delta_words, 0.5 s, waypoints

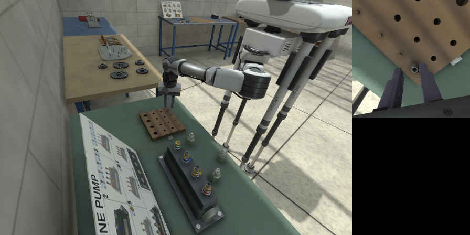R 1 518 728, 1 100 0, -100 1 3, 25. Base. Camera 596, 5 64 77, 100 -8 0

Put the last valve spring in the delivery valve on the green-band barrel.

R left 3 down 36 away 14 tipaway 0 B500500500
